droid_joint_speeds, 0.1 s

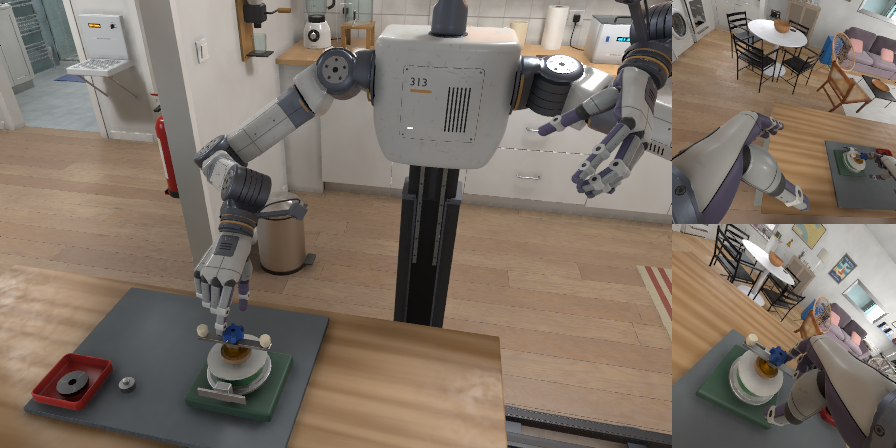R joints 26 52 -27 114 29 -66 40, 586 -298 131, 24 0 -97, 97 0 24, 50, tips 15 3 124, 15 93 125, 7 43 74, -10 40 66, -21 39 60. L joints 68 57 -27 126 81 -89 96, 478 176 425, 10 -73 -67, -94 -30 18, 96, tips 15 12 123, 21 -106 124, 4 -106 125, -13 -107 122, -28 -104 102. Torso joints 777. Base. Camera 1140 15 702, -82 -20 -54, -22 97 -1

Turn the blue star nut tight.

[-0.09, 0.04, 0.03, 0.16, -0.04, -0.06, 0.09, 0.50, 0.000, 0.000, 0.000, -0.004, -0.014, -0.004, 0.000, 0.000, 0.000, 0.000, 0.000, 0.000, 0.000, 0.000, 0.000, -0.01, 0.01, 0.01, 0.00, 0.01, 0.01, -0.01, 0.00, 0.000, 0.000, 0.000, 0.000, 0.000, 0.000, 0.000, 0.000, 0.000, 0.000, 0.000, 0.000, 0.000, 0.000, 0.000, 0.000, 0.000, 0.000, 0.00]
